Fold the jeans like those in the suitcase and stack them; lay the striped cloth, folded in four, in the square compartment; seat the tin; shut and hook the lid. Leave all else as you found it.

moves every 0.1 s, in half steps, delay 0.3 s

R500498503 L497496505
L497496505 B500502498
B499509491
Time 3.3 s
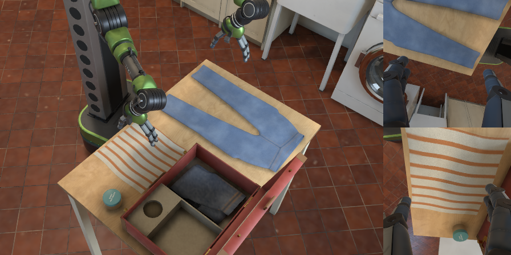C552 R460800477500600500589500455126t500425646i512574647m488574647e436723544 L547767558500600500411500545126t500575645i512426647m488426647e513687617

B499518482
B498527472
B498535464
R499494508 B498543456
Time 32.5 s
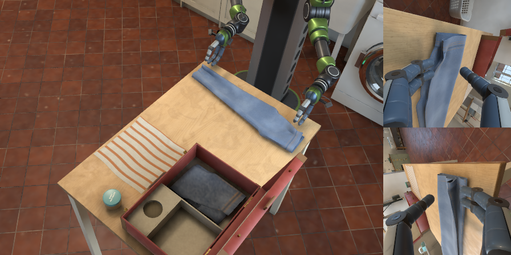C552 R533815598450562439539579548045t500469646i512530647m488531646e559767721 L621814512450563440460422452045t500531646i512470647m488470647e652772638

hold
hold
hold
hold
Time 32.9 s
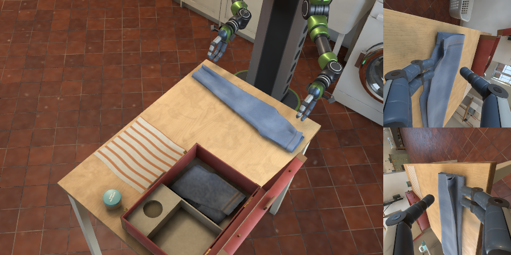C552 R535812600450562439539579548045t500469646i512530647m488531646e557766724 L623812515450563440460422452045t500532646i512470647m488470647e651772641

hold
R500500500 L502500499
hold
hold
R502500499
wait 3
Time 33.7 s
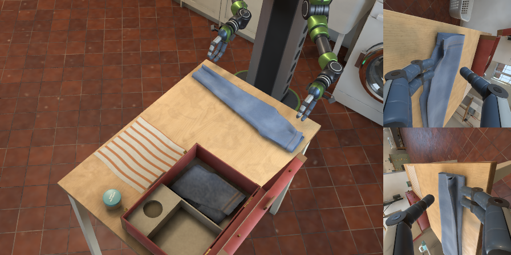C552 R535812600450562439539579548045t500469646i512530647m488531646e557766724 L623812515450563440460422452045t500532646i512470647m488470647e651772641

R500494500 L500492500
R500480500e500482500 L500480500e501482502
R500462503e500464500 L501462502e501464502
R500444503e500448503 L501444502e500448503
R501436502e500444503 L501434502e500444503
R501436502e498444501 L501436502e500444503
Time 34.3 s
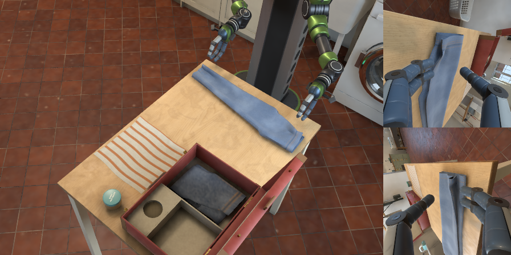C552 R535810600450562439539579548045t500469646i512530647m488531646e557765724 L623810515450563440460422452045t500532646i512470647m488470647e651771641

R501440502e500444500 L500440503e500444503
R500446500e499444498 L500448500e500444500
R500460500e502448496 L500460500e500446497
hold
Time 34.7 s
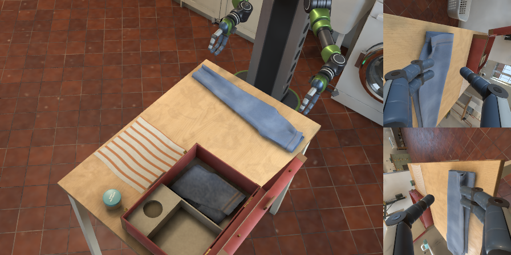C552 R535800600450562439539579548045t500469646i512530647m488531646e557757724 L623800515450563440460422452045t500532646i512470647m488470647e651763641

hold
hold
hold
R492498503501502494500t500499500i500501500m500501500 L486498511498504491500m500499500
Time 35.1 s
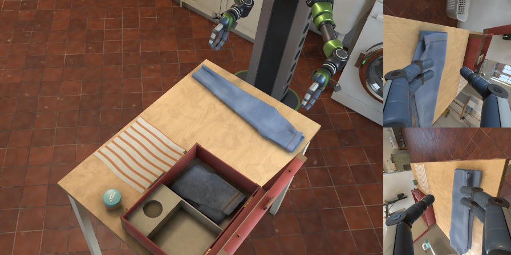C552 R535795600450562439539579548045t500469646i512530647m488531646e557749724 L623794515450563440460422452045t500532646i512470647m488470647e651755641

R484498505504504489500t500498500i500502500m500502500 L471500521499510483500t500501500i500499500
R475498507506506485500 L458500531500514477500
R472498507506508485500t500498500i500502500m500502500 L453500535500518474500t500501500m500499500
R471498508508508484500 L449500536502518473500i500499500
R471498508508510484500t500498500i500502500m500502500 L445502536502520473500t500501500i500499500m500499500
